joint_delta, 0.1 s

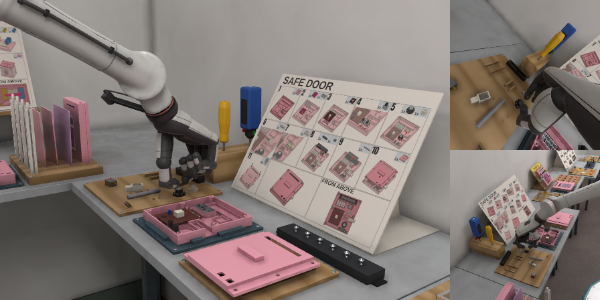R joints 50 13 106 10 31 -34, 499 -439 20, 0 2 -100, 80 -60 -1, 5, tips 25 48 155, 25 86 156, 9 62 105, -14 57 94, -30 55 85. Torso joints 285. Base. Camera -509 -517 362, 97 -2 -25, -2 -100 1

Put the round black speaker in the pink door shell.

R497507505509483502500t500500500i500501500m500500500r500500500l500500500 B500500500
